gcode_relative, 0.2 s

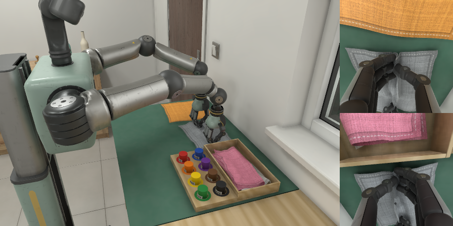R 647 71 19, -2 1 -100, -100 0 2, 0, tips 0 -6 142, 23 4 144, 0 12 146, -23 5 144. L 645 254 20, 0 0 -100, 100 0 0, 0, tips 0 5 142, 23 -10 144, 0 -12 146, -23 -5 143. Base. Camera 174 -890 721, 23 86 -46, 96 -27 -2

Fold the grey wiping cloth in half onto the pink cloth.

T1 G91 G1 X-0.7 Y0.4 Z6.3 A-0.1 B-0.3 C0.0 S0.0
T1 M100 (middle) 0.0 -1.0 -0.2
T2 G91 G1 X-0.5 Y0.0 Z6.5 A0.0 B-0.2 C0.0 S0.0
